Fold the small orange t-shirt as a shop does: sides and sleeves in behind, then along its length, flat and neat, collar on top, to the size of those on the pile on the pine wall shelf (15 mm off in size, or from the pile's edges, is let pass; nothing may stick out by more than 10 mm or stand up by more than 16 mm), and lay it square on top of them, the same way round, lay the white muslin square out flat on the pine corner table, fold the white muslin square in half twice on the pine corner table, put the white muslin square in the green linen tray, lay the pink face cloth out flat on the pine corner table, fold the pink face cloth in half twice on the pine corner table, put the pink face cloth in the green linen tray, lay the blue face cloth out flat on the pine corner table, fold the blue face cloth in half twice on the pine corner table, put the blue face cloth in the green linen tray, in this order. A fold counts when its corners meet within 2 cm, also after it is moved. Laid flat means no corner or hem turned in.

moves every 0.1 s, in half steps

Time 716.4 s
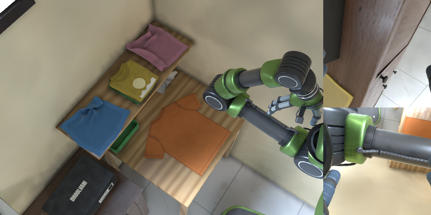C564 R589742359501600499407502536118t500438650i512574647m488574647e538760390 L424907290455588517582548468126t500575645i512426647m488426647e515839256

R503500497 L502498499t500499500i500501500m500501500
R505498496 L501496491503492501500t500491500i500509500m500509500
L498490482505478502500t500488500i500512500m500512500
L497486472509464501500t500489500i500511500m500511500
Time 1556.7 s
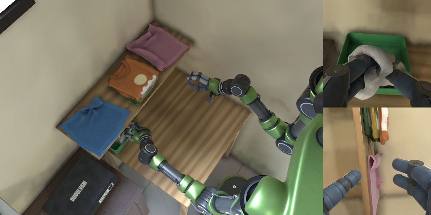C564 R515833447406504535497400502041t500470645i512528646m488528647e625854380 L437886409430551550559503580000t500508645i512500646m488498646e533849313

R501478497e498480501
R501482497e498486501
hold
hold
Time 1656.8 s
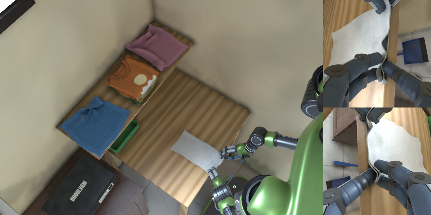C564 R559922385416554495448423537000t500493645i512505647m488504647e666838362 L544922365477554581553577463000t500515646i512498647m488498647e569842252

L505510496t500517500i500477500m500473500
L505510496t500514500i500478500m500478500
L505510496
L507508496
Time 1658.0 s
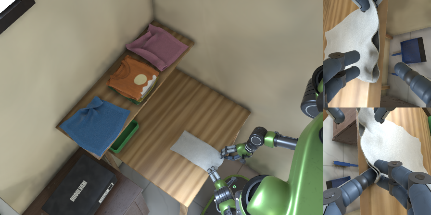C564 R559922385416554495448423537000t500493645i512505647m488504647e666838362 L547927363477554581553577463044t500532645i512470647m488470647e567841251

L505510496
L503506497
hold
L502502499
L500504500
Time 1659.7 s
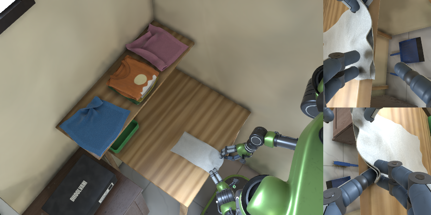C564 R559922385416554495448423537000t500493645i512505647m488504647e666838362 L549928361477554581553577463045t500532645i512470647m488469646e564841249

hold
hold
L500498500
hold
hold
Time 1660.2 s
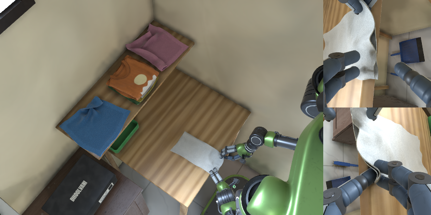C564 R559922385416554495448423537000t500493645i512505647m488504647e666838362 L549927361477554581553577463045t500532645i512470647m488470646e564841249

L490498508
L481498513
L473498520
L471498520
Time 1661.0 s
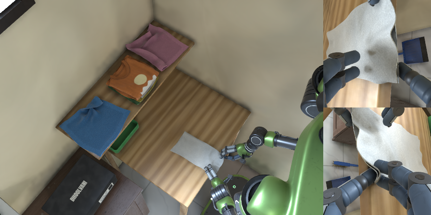C564 R559922385416554495448423537000t500493645i512505647m488504647e666838362 L543926366477554581553577463045t500532645i512470647m488470646e570843254

L495478504
L496476501
L498476501
L499476503
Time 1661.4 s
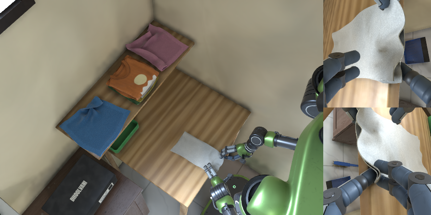C564 R559922385416554495448423537000t500493645i512505647m488504647e666838362 L542923366477554581553577463045t500532645i512470647m488470646e570842254

L499476503
L499476503
L498478501
L498480501
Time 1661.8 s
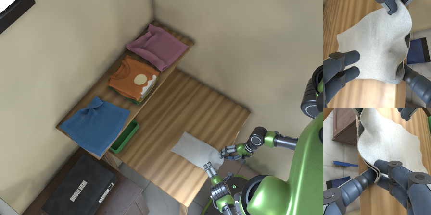C564 R559922385416554495448423537000t500493645i512505647m488504647e666838362 L542919367477554581553577463045t500532645i512470647m488470646e571842253

L498486501
hold
hold
L500498500
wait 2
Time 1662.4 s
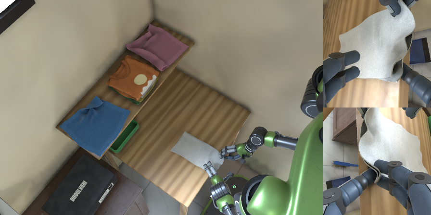C564 R559922385416554495448423537000t500493645i512505647m488504647e666838362 L542918367477554581553577463045t500532645i512470647m488470646e571842253

L502502499t500495500i500505500m500504500
L502504499
L504506499t500495500i500505500m500504500
L503506497t500495500i500505500m500504500
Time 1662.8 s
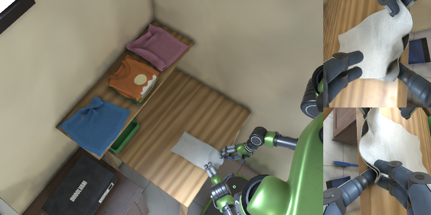C564 R559922385416554495448423537000t500493645i512505647m488504647e666838362 L542918366477554581553577463036t500527645i512474647m488474646e571842252

L505506496t500495500i500505500m500504500
L505506496t500495500i500505500m500504500
L505506496t500495500i500505500m500504500
L503506497t500495500i500505500m500504500
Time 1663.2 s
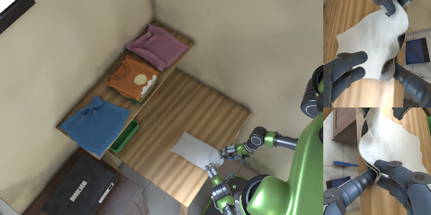C564 R559922385416554495448423537000t500493645i512505647m488504647e666838362 L543919366477554581553577463025t500521645i512480647m488478646e570841252

L503506497t500495500i500505500m500504500
L504506499t500495500i500505500m500504500
L506506498t500495500i500505500m500504500
L506506498t500495500i500505500m500504500
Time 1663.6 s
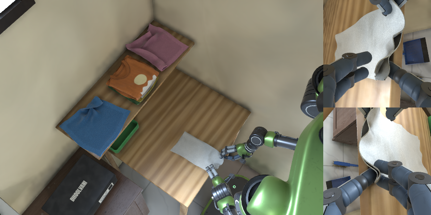C564 R559922385416554495448423537000t500493645i512505647m488504647e666838362 L544920365477554581553577463014t500515645i512485647m488483646e570841252

L505506496t500495500i500506500m500504500
L503506497t500495500i500506500m500504500
L503506497t500495500i500506500m500504500
L503506497t500495500i500506500m500504500
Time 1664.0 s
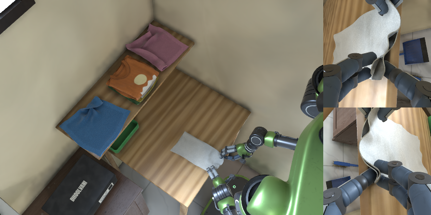C564 R559922385416554495448423537000t500493645i512505647m488504647e666838362 L544921365477554581553577463003t500510645i512492647m488487646e569841251

L503506497t500495500i500506500m500504500
L503504497t500495500i500506499m500504500
Lt500494500i500507499m500505500
L502502499t500497499m500505500
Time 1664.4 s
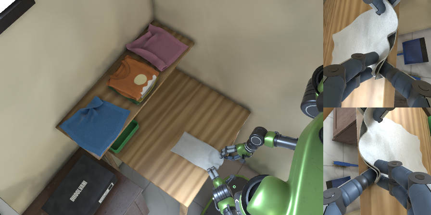C564 R559922385416554495448423537000t500493645i512505647m488504647e666838362 L545922365477554581553577463000t500508647i512494648m488489647e569841251

Lt500498499m500506500
Li500503498m500506499
Lm500507499
Lm500507499
Lt500496498i500503498m500504499
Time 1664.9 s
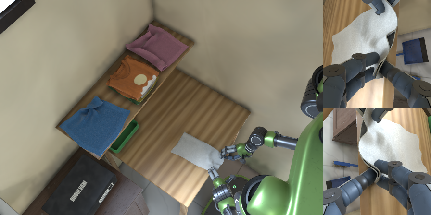C564 R559922385416554495448423537000t500493645i512505647m488504647e666838362 L545922365477554581553577463000t500509647i512494648m488495648e569841251

Lt500485493i500512495m500510495
Lt500473484i500521489m500518489
Lt500466477i500528484m500525484
Li500527484m500524485
hold
Lt500468479
L500498500
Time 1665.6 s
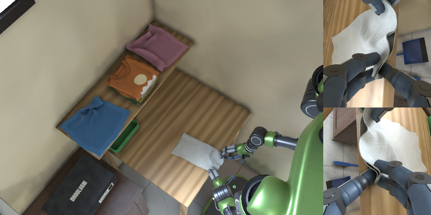C564 R559922385416554495448423537000t500493645i512505647m488504647e666838362 L545922365477554581553577463000t500507646i512496647m488496646e569841251

R497494503 L499494503
R495490504499500498500 L495490504499502498500
R491486505497500497500 L493488504
R491486505 L491486505497500497500
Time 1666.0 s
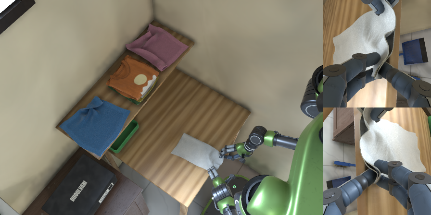C564 R559921385417555494447424538000t500493645i512505647m488504647e665839362 L544921365478555581553576463000t500507646i512496647m488496646e570841251

R488484508497500497500 L490484508497500497500
R488484508 L488484508497500497500
R485482511499500496500 L486484509497500497500
R484482510496500495500 L484482510497500497500
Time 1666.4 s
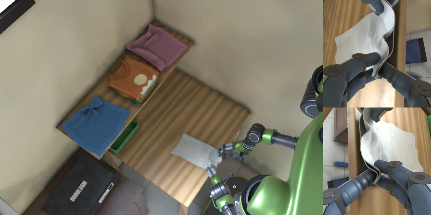C564 R556918386418557494446425539000t500493645i512505647m488504647e664839362 L542918366479557580554575461000t500507646i512496647m488496646e571842253

R481480513496500495500 L482482510496500495500
R479480513496500495500 L479480513496500495500
R475478515496498495500 L477480514496500493500
R474478515496500493500 L476476517496500493500
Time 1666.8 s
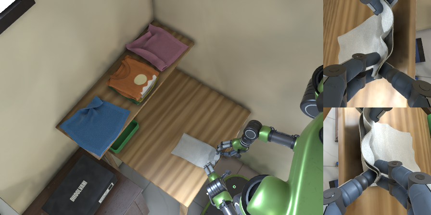C564 R553915388419559492443428540000t500493645i512505647m488504647e661841362 L539915368481559579556572460000t500507646i512496647m488496646e573843256

R472474518496500493500 L474474517496500493500
R470474519496500493500 L472474518496500493500
R468472519496500493500 L468472519496500493500
R467470522493500492500 L468470517496500493500
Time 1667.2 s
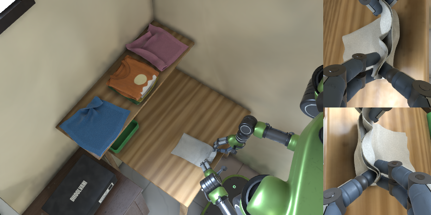C564 R549911391422562491441431542000t500493645i512505647m488504647e656843364 L535911371483562577559569458000t500507646i512496647m488496646e574845261

R465468522493500492500 L467468520493500492500
R463466523493500492500 L465468520493500492500
R462466524495500491500 L463468523492500490500
R462466524494500489500 L463466523492500490500
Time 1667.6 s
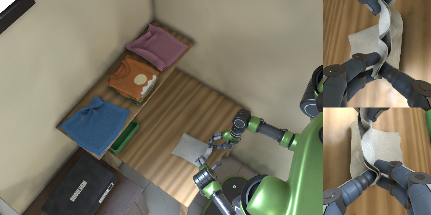C564 R543906395425565488438436544000t500493645i512505647m488504647e649846367 L529906374486565575562564456000t500507646i512496647m488496646e573847268

R462466524492500490500 L463468523494500489500
R462470524492500490500 L463472521493500492500
R462480524492500490500 L463482521493500492500
R462490524492500490500 L463490521493500492500
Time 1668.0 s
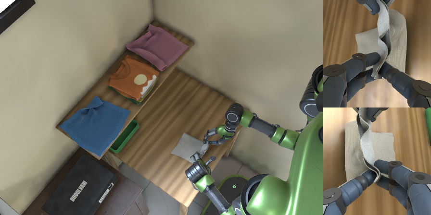C564 R537902399429569486434441547000t500493645i512505647m488504647e641849371 L524903378490568572565559453000t500507646i512496647m488496646e570849276

R462504524493500492500 L463504521494498489500
R462514524495500491500 L465514520494500489500
R463522521495500491500 L467522520495500491500
R465526520495500491500 L468526519493500492500
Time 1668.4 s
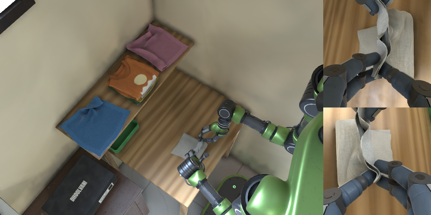C564 R531905402432571483431446549000t500493645i512505647m488504647e632851376 L518905381493571570569554451000t500507645i512496647m488496646e565851283

R468528519495500491500 L470528519493500492500
R470528519495500491500 L470528517493500492500
R472526518496500493500 L472526516494500494500
R474524515496500493500 L474524515496500493500
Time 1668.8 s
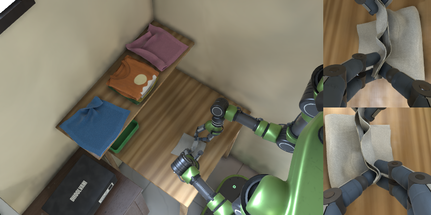C564 R526909405435574481429450550000t500493645i512505647m488504647e625852381 L513910384496574567571550450000t500506645i512496647m488496646e560852290

R475522515496500495500 L477522512496500495500
R477520514 L479520512
R479518512 L482518510
R480518511499500498500 L482518510
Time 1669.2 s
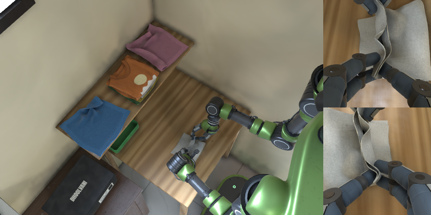C564 R522912408436575480428452551000t500493645i512505647m488504647e619852384 L510913386498575567572548449000t500506645i512496647m488496646e556852294

R484516510 L484516508
R486514509 L485514507
R486512509 L487512506
R488512508 L489512506
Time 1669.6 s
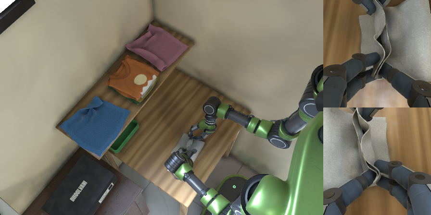C564 R519915409437575480428453551000t500493645i512505647m488504647e616851386 L507915387498575566572548449000t500506645i512496647m488496646e554852296

R487512506 L489510506
R489510506 L489510506
R493506504
hold
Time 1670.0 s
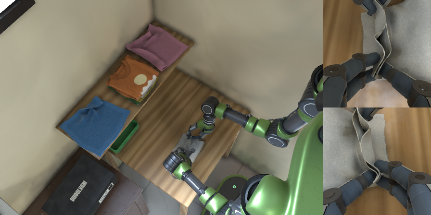C564 R518917410437575480428453551000t500493645i512505647m488504647e614851387 L506917388498575567572548449000t500506645i512496647m488496646e552851298

R500500500
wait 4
L501498497
R503498497
L503498497
hold
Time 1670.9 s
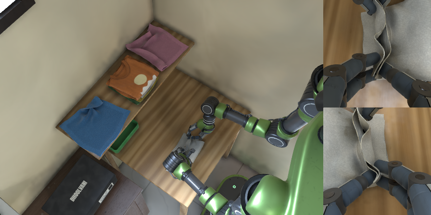C564 R518917410437575480428453551000t500493645i512505647m488504647e614851387 L505917388498575566572548449000t500506645i512496647m488496646e552851298

R502498499
hold
hold
R498502501 L498502501
R497504503 L495506504
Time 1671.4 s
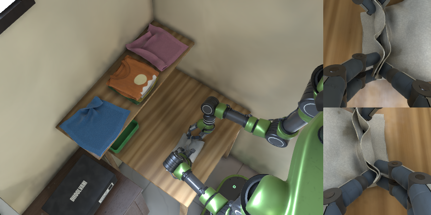C564 R518917410437575480428453551000t500493645i512505647m488504647e613851387 L506917388498575566572548449000t500506645i512496647m488496646e552851298

R493508504 L492508507
R493508504 L492510507
R493510504 L493510504
R495512504 L495512504
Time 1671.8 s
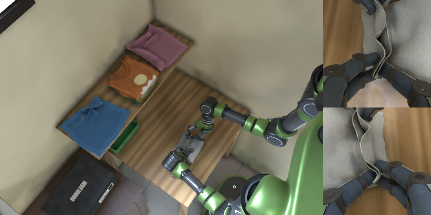C564 R516918411437575480428453551000t500493645i512505647m488504647e612851388 L504919389498575566572548449000t500506645i512496647m488496646e551851299

R499514503 L496514501
R500516500 L498514501
hold
R500506500
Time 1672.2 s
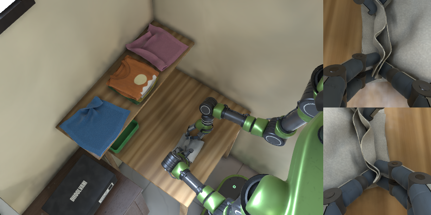C564 R516921411437575480428453551000t500493645i512505647m488504647e611851389 L504921390498575566572548449000t500506645i512496647m488496646e550851300

L502502499
hold
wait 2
R498498501t500527482i500478487m500479487 L498498501t500473482i500522487m500519489
R494496502t500509493i500496495m500496495 L494496502t500491493i500505495m500502496
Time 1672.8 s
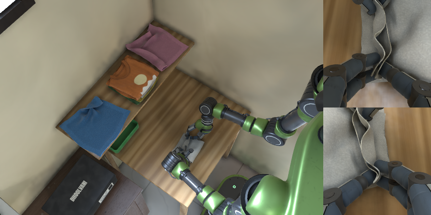C564 R516921412437575480428453551000t500493645i512505647m488505647e611851389 L504921390498575566572548449000t500506645i512495647m488496646e550851300

R493494504t500486499i500516499m500516499 L491492505t500514499i500484499m500483500
R491492505t500478501i500523500m500523500 L491492505t500522500i500477500m500482500
R492492507t500474502i500524501m500525501 L492492507t500526502i500474501m500474502
R492492507t500485502i500515501m500515501 L491492505t500516501i500485501m500484501
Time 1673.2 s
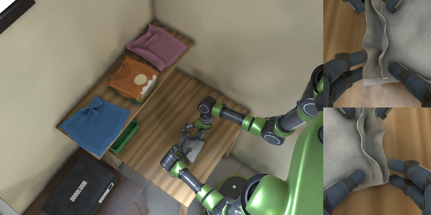C564 R514920413437575480428453551036t500473645i512526647m488526646e609851390 L502920391498575567572548449033t500525645i512474646m488476646e549851301

R493492504t500495500i500505500m500506500 L491492505m500492501
R493494504t500499500 L493494504t500505501i500500501
R493494504m500499500 L493494504i500501500
R491492505 L492494507
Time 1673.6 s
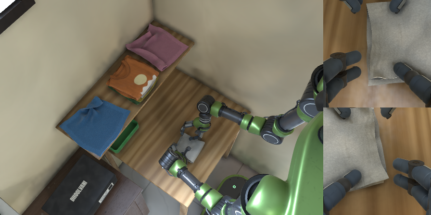C564 R513919414437575480428453551041t500471645i512529647m488529646e608850390 L501919392498575566572547449042t500531646i512472647m488472647e548851303

R491492505 L492492507
R491492505 L492492507
R495494504 L493494504
Lt500498500
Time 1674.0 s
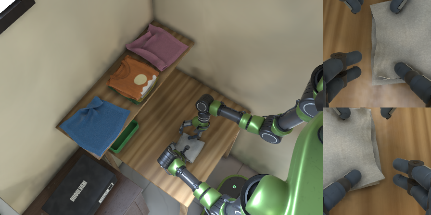C564 R512918414437575480428453551041t500470645i512528647m488528646e607850391 L499918393498575566572548449042t500532646i512472647m488472647e547850304

hold
hold
hold
R504498492500502494500 L508498499492498496500
R506498487500504487500 L515498501487496494500
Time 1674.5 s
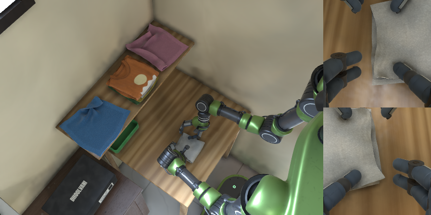C564 R512918414438576480427454551041t500470645i512528647m488528646e607850391 L499918393498576565572546449041t500530646i512472647m488472647e546850304

R508496480498504482500 L520498502482494491500
R508498480497504480500 L522500501482494491500
R507502483 L515502501485496494500
R505510490499502492500 L511508501
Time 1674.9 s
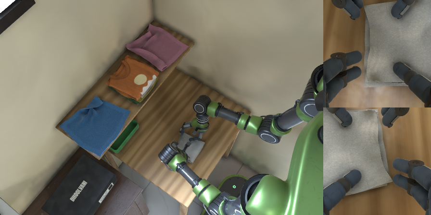C564 R513918411445581480424462553041t500470645i512528647m488528646e605850391 L502919393499581558575539447041t500530646i512472647m488472647e545850306

R502514495 L506512500
R501514497 L504512499
L502508499
hold
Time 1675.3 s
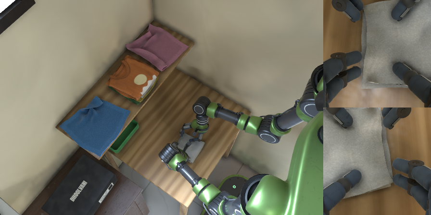C564 R513920411446582481424462554041t500471645i512528647m488528646e605850391 L503920393500582557576538446040t500529646i512472647m488472647e545850307

R507502496 L505504496
R512502492 L510502492
R517502488 L517502488
R522500484 L522502484t500501500
